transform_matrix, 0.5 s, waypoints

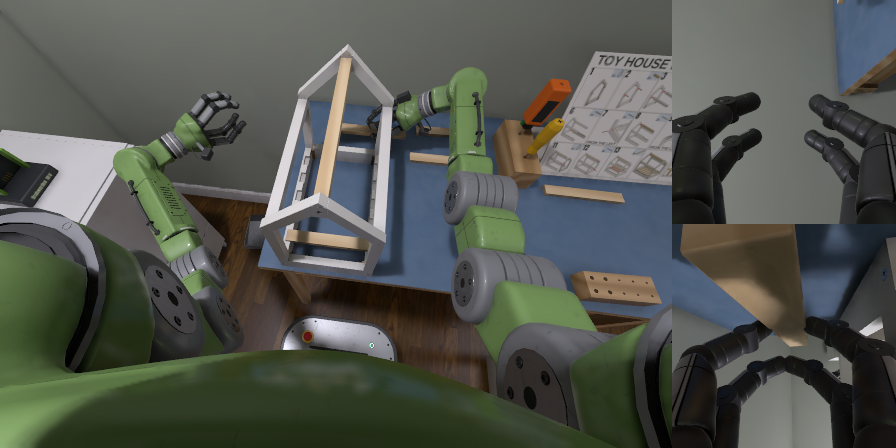R 708 -22 66, 14 77 -63, -98 18 0, 24, tips 18 -16 146, 18 24 147, -18 6 142, -18 -5 142. L 615 340 151, 76 -65 0, 0 0 -100, 40, tips 18 28 146, 18 -28 146, -18 -28 147, -18 28 147. Base. Camera 95 9 643, 43 6 -90, 13 -99 0
right matrix: -0.107 -0.984 0.139 0.708 -0.619 0.176 0.765 -0.022 -0.778 -0.004 -0.628 0.066; gripper: 0.024; thumb: 0.018 -0.016 0.146; index: 0.018 0.024 0.147; middle: -0.018 0.006 0.142; ring: -0.018 -0.005 0.142
left matrix: -0.645 -0.003 0.764 0.615 -0.764 0.001 -0.645 0.340 0.001 -1.000 -0.003 0.151; gripper: 0.040; thumb: 0.018 0.028 0.146; index: 0.018 -0.028 0.146; middle: -0.018 -0.028 0.147; ring: -0.018 0.028 0.147
base: 0.000 0.000 0.000

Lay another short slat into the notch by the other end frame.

right matrix: -0.110 -0.985 0.129 0.710 -0.622 0.170 0.764 -0.023 -0.775 0.004 -0.632 0.081; gripper: 0.008; thumb: 0.018 0.001 0.138; index: 0.018 -0.007 0.134; middle: -0.018 -0.009 0.134; ring: -0.018 0.008 0.135
left matrix: -0.645 -0.004 0.764 0.615 -0.764 0.002 -0.645 0.341 0.001 -1.000 -0.004 0.151; thumb: 0.018 0.029 0.146; index: 0.018 -0.029 0.146; middle: -0.018 -0.029 0.146; ring: -0.018 0.029 0.146
base: 0.001 0.000 0.000
